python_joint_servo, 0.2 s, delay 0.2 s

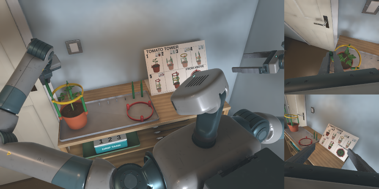R joints -12 63 85 135 -71 91 5, 356 -479 343, 86 34 -37, 39 -92 8, 128. L joints 108 54 -72 100 -106 101 55, 682 392 345, 58 14 -80, 24 -97 0, 13. Torso joints 632. Base. Camera -229 316 881, 71 -32 -63, -44 -89 -5
right.servo_j([-0.213, 1.092, 1.483, 2.348, -1.245, 1.580, 0.094])
right.gripper.move(0.128)
left.servo_j([1.881, 0.943, -1.257, 1.753, -1.843, 1.756, 0.959])
left.gripper.move(0.013)
torso.move(0.632)
base.move(0.000, 0.000, 0.000)

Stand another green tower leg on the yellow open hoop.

left.servo_j([1.844, 0.962, -1.263, 1.791, -1.860, 1.730, 0.982])
left.gripper.move(0.000)
